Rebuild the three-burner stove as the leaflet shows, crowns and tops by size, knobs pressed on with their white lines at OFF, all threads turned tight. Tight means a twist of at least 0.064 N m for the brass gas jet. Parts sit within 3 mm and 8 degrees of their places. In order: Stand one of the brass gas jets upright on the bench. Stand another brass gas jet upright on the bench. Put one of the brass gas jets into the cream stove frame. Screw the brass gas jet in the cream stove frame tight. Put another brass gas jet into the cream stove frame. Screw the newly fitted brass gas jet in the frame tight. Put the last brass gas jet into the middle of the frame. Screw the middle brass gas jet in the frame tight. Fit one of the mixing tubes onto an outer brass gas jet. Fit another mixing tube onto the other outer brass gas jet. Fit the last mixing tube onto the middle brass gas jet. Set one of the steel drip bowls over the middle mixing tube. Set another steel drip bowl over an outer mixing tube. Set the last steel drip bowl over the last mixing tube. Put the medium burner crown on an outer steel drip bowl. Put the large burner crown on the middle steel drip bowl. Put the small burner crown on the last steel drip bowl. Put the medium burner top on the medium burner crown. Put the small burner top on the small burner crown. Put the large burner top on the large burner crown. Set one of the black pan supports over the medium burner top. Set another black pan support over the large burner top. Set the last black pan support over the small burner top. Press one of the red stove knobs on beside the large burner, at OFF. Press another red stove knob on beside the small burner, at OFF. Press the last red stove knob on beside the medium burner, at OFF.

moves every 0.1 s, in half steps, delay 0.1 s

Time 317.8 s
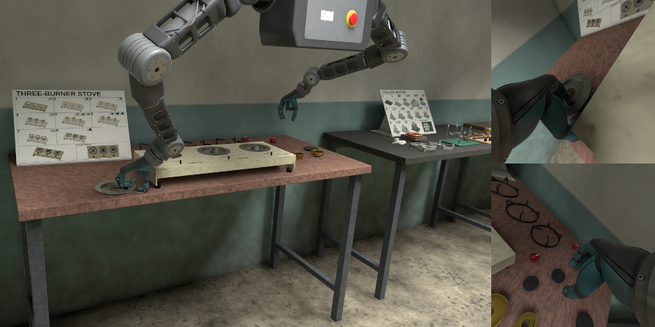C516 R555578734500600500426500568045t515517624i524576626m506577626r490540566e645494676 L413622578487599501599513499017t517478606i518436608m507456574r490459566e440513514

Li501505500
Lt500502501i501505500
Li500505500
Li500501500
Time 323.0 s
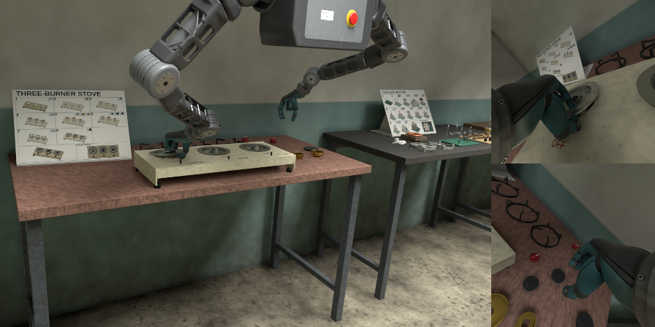C516 R555578734500600500426500568045t515517624i524576626m506577626r490540566e645494676 L440603624475594522583532454000t518468607i520451607m507455563r490457556e443522528

L504504498495500495500t497518499i497478500m500501506r500501505
L505506495495500495500t497517498i498483500m499500506r500501505
L505506495495500495500t498512498m499500506r500501506
L505506495495500495500t499508498m499500505r500501505
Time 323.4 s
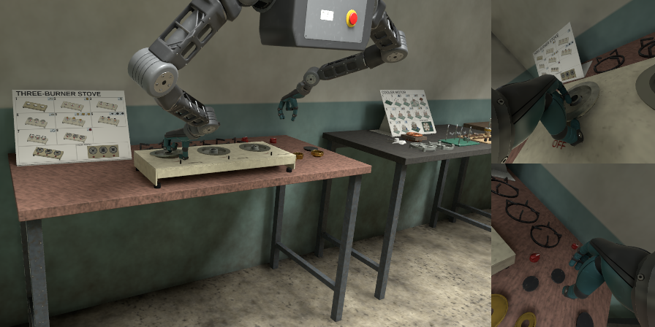C516 R555578734500600500426500568045t515517624i524576626m506577626r490540566e645494676 L441603624479596519584527453025t515483607i517430607m506456569r490459561e442521528

L505506495495500495500m500501504r500501504
L509502493497500494500r500500502
L511494491t501504497m500500501
L511480493500500498500m500500501
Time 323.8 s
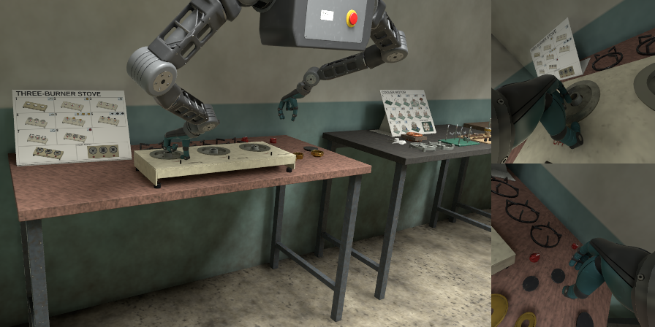C516 R555578734500600500426500568045t515517624i524576626m506577626r490540566e645494676 L442603623484597517585522453028t514486607i517429607m506457573r490460566e441521527

L507466495498500498500t502497498
L506456497498500496500t502493499e481480492
L505456495498500496500t502492499
L504468498t501494500
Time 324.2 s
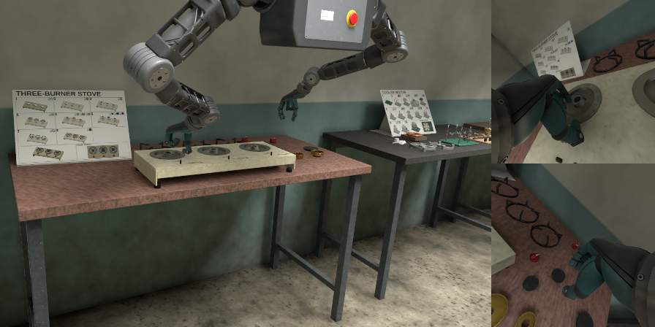C516 R555578734500600500426500568045t515517624i524576626m506577626r490540566e645494676 L444596622485598516586520453024t516482606i517429607m506457574r490460566e439518525

L502486500498500498500t500496500
hold
hold
hold
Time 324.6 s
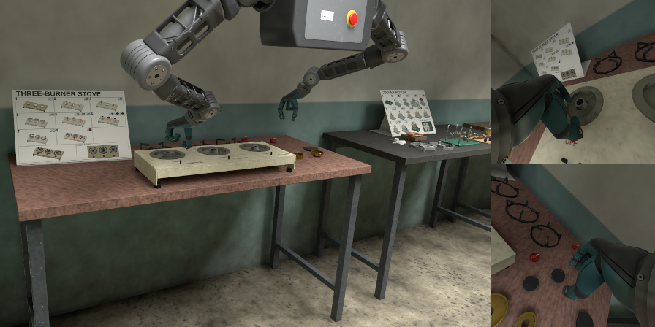C516 R555578734500600500426500568045t515517624i524576626m506577626r490540566e645494676 L444593622486598515586519452019t517477606i517429607m506457574r490460566e438517525

R520512498500512500500t500489500i500512500m500511500 L477494495500500498500
R538524496500526500500t500486500i500514500m500513500 L451486492498500496500
R553534490500534500500t500488500 L424476485493500495500
R555534489500538500500 L414472484491500493500
